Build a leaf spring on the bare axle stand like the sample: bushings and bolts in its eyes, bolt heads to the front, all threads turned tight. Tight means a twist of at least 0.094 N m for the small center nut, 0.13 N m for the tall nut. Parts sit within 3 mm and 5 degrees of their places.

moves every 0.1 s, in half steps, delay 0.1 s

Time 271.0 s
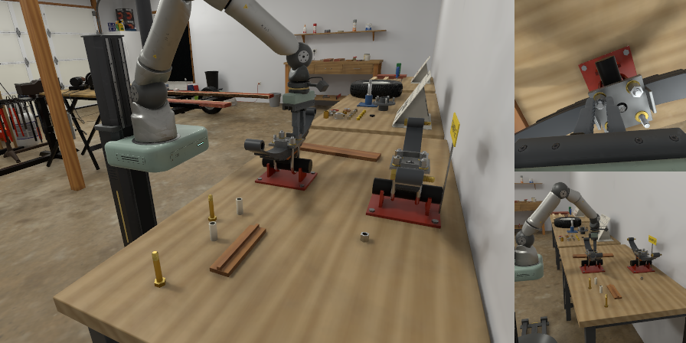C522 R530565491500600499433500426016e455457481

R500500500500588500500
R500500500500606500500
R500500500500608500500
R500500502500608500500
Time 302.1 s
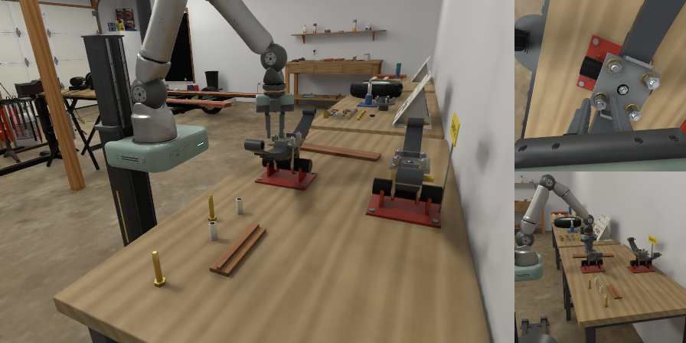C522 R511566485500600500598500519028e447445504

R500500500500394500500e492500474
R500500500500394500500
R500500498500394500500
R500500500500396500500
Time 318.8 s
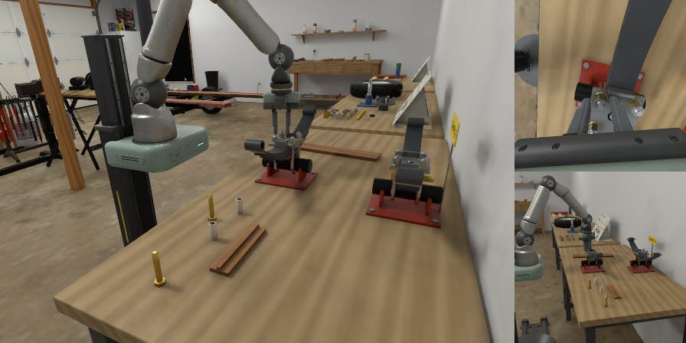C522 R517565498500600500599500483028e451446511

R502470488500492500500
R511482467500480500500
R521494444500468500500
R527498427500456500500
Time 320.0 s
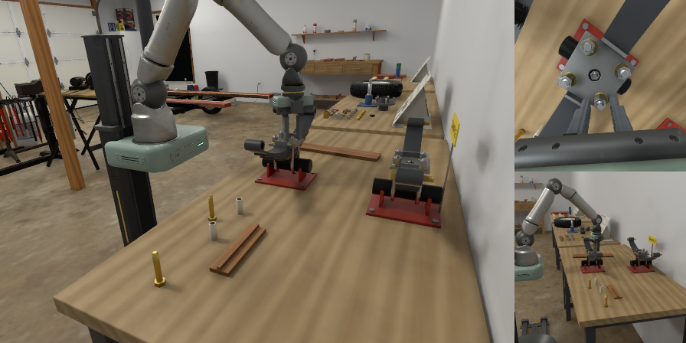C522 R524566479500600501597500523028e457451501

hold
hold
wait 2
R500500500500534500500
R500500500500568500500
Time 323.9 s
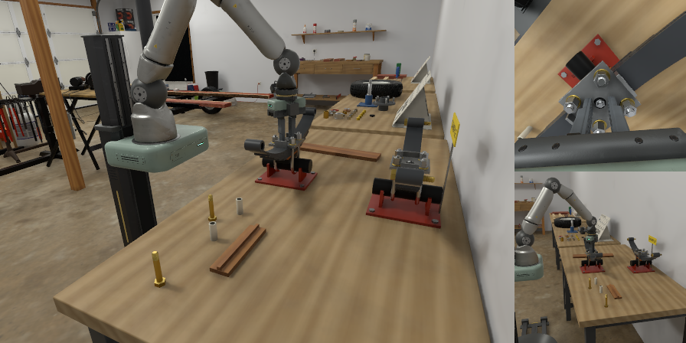C522 R520570488500600500589500545012e456450504

hold
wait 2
R500500500500536500500
R500500500500574500500
R500500500500586500500
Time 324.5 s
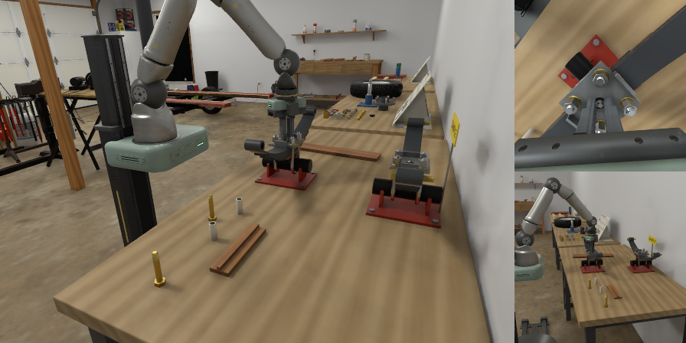C522 R520570488500600500596500527012e456450507

R500500500500586500500
R500500500500586500500
R500500500500586500500
R500500500500586500500e504500513
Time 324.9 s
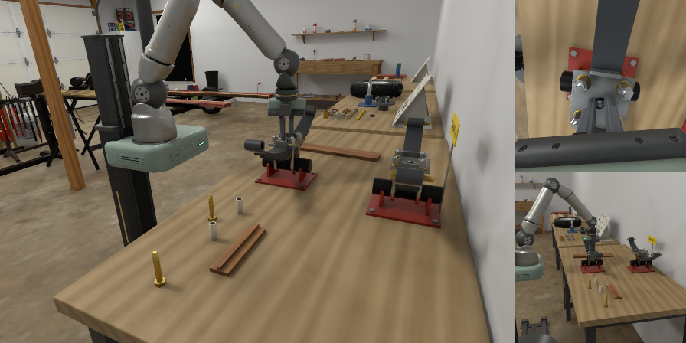C522 R520570488500600500593500462012e457450511

R500500500500580500500
R500502498500550500500
R500502500500518500500
hold
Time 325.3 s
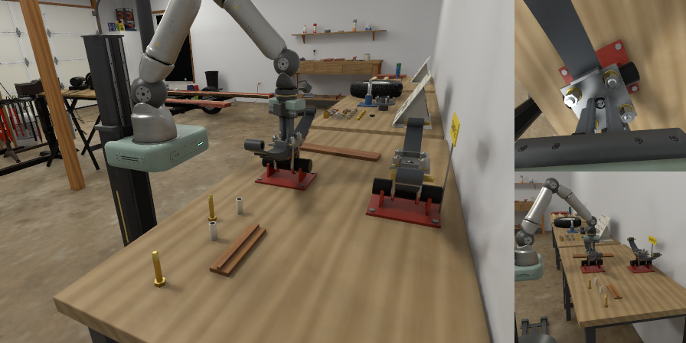C522 R520570488500600500567500426013e458450513

hold
R500502500500502500510
R500502500500502500509
R500502500500500500500
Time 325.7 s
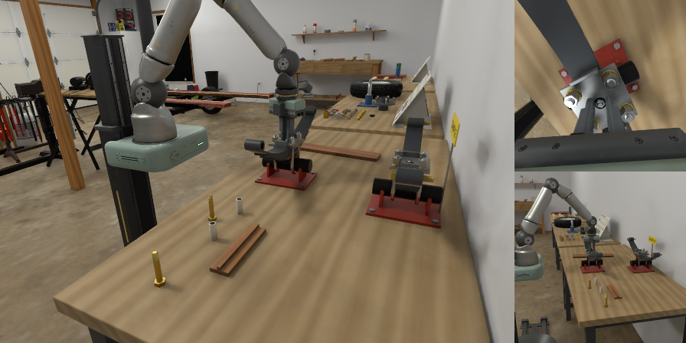C522 R520570488500600500566500425023e458450513

hold
R500490500
R500472500
R498460500500496500500
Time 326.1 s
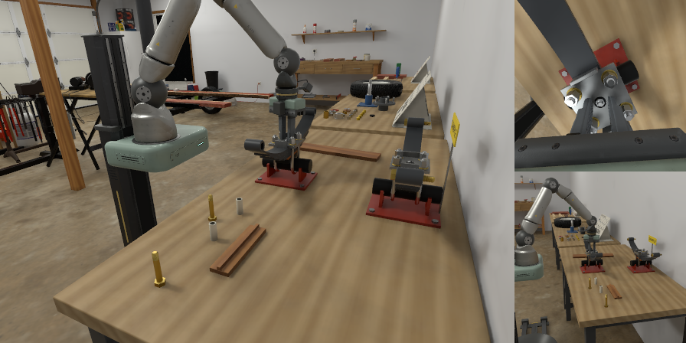C522 R520567488500600500566500425022e456449513

R496462499500492500500
R492474499500482500500
R486488496500466500500
R479498493500450500503
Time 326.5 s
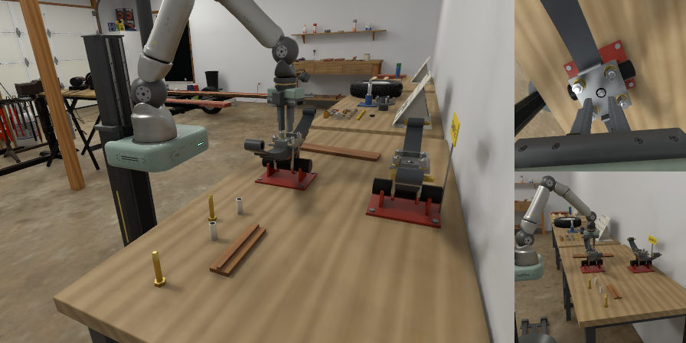C522 R519561488500600500576500435022e452446513

R475500490500440500500
R473500492500436500500
R475500492500438500500
R479502493500450500503
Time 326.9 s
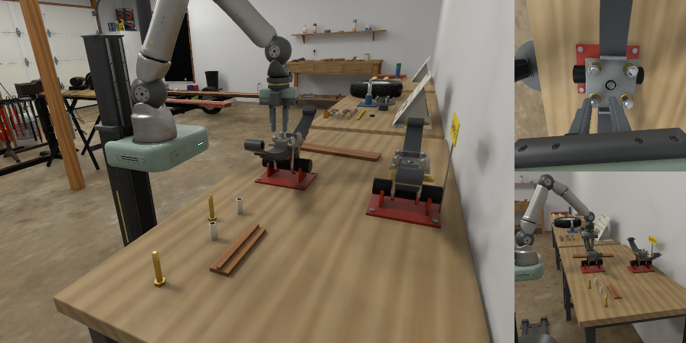C522 R514561486500600500596500471025e448445511

R485506494500464500500
R492516499500478502500
R498528500
R500526500
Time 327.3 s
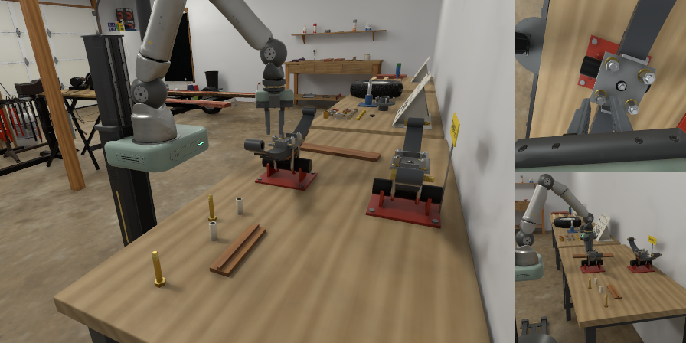C522 R511563485500600500600500495028e447444509

R500512500
R498502500500500498472
R500500500
hold
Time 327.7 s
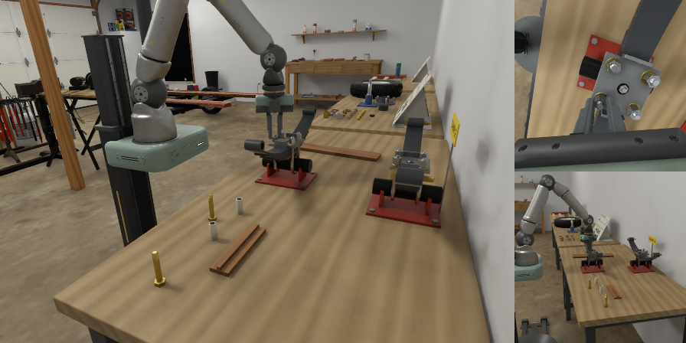C522 R511566485501600500600499495016e449445508

hold
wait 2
R500500500502534500500
R500500500502568500500
R500500500500582500500
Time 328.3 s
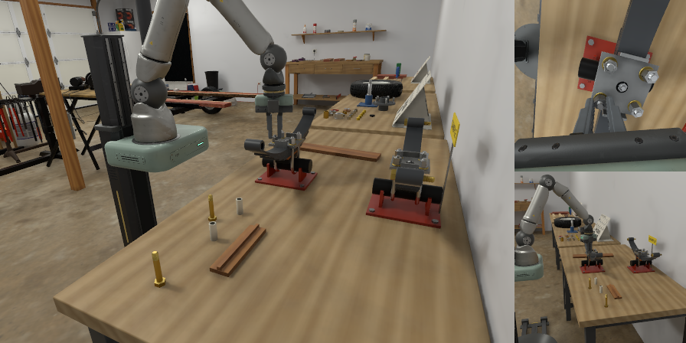C522 R511566485500600501596500472018e449446509

R500500500500584500500
R500500500500582500500
R500500500500574502500
R500500500500546500500
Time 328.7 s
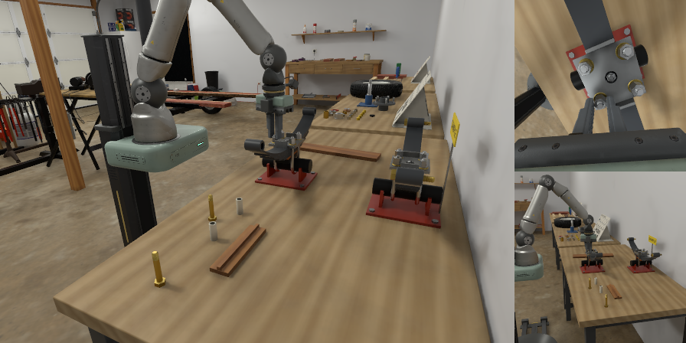C522 R511566485500600501563500422017e450446513

hold
hold
R500500500500532502500
R500500500500566502500
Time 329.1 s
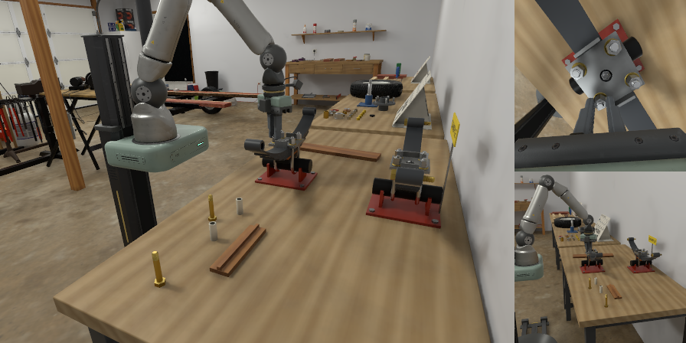C522 R511566485500600501549500413016e451446514

R500500500500578500500
R500500498500578500500
R500500500500550500500
R502500500498518500500
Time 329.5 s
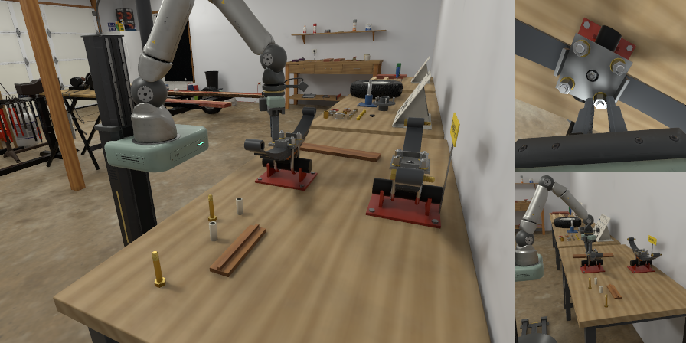C522 R511566485500600500502500400018e452446517

hold
hold
R500500500500500500510
hold
hold
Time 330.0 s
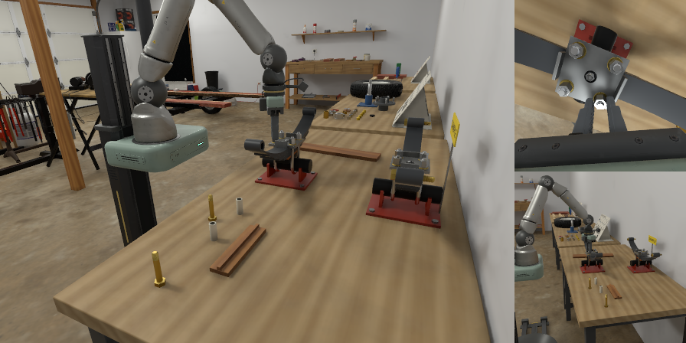C522 R511566485500600500500500400028e452446517

hold
R500498500
R500482500
R500468500500496500500
R506474503500482500500
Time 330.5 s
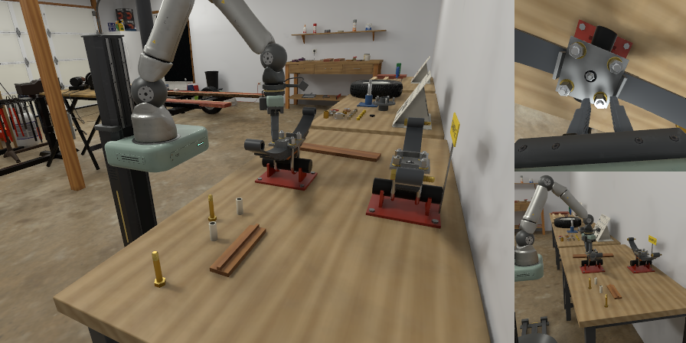C522 R511564485500600500500500400028e451446517

R512490504500466500500
R519498507500450500500
R521500507500436500500
R525500508500430500500
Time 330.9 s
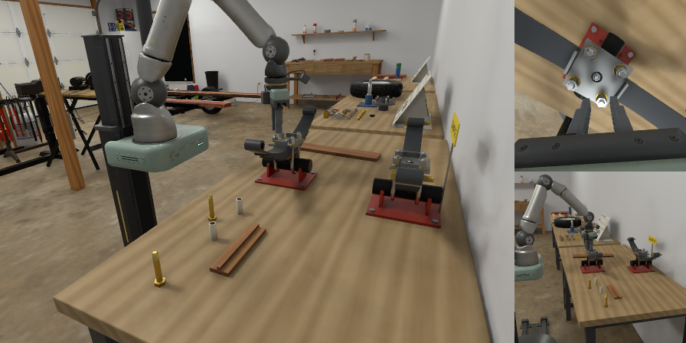C522 R513561486500600500524500403028e449445517

R525500508500430500500
R525500508500428500500
R525500508500428500500
R527500508500430500500
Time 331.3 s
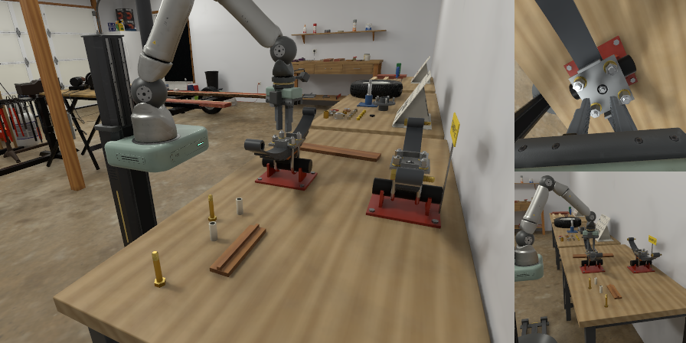C522 R519561488500600500576500435028e453447514

R525502508500430500500
R525500508500428500500
R525500508500428500500
R525500508502430500500
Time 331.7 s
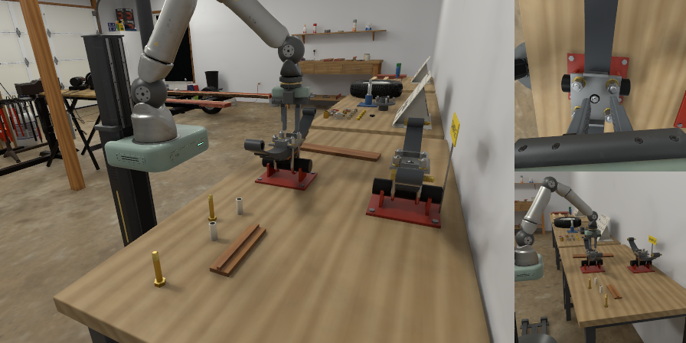C522 R524561490500600500597500477028e455448512

R523502508502436500500
R518502505500448500500
R512508504500464498500
R506522501500482498500
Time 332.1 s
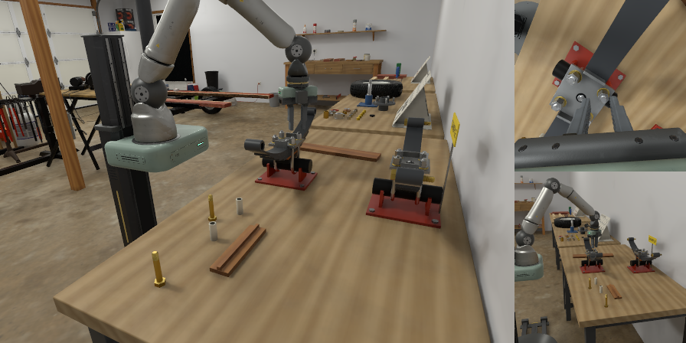C522 R530561491500600500596500527028e458451508

R502530500
R500520500
R500506500500500500472
R500500500
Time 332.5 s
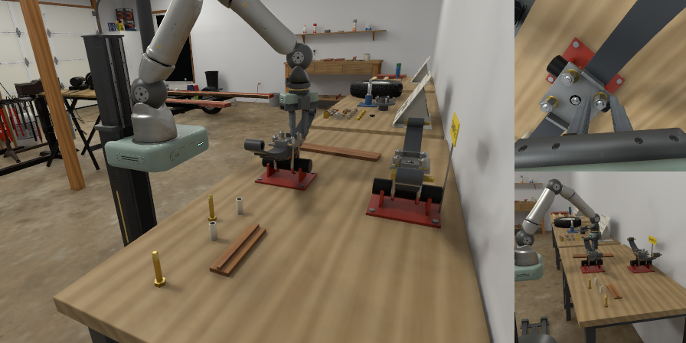C522 R530566491500600500595500532028e460452508

hold
hold
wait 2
R500500500500534500500
R500500500500568500500
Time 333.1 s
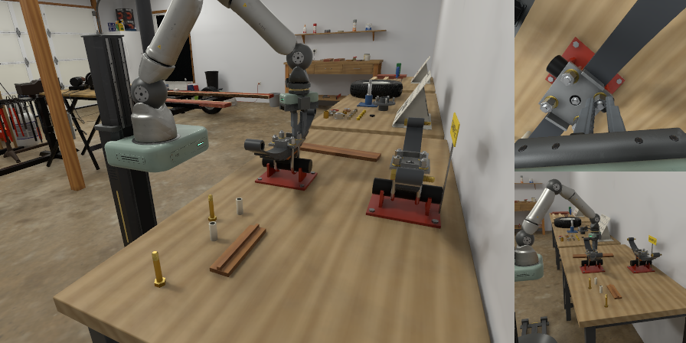C522 R530566491500600500596500529016e460452508

R500500500500582500500
R500500500500582500500
R500500500500582500500
R500500500500576500500
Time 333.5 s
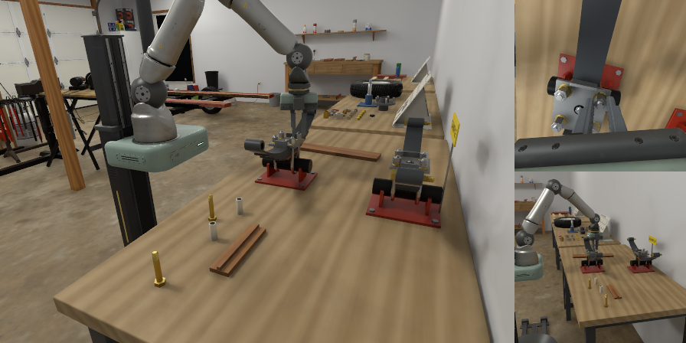C522 R530566491500600500596500471018e461452513

R500500500500546500500
R500500500500516500500
hold
hold
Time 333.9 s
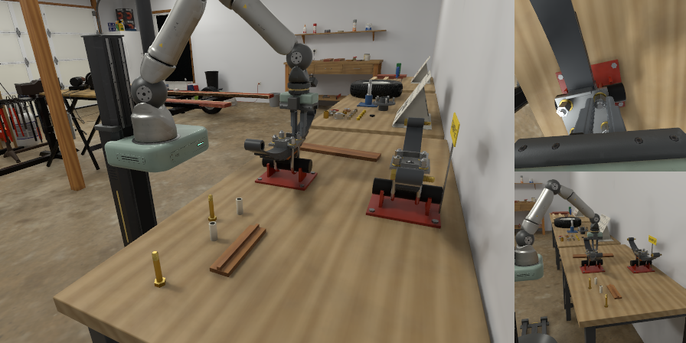C522 R530566491500600500583500444017e462452515

R500500500500498500511
hold
hold
hold
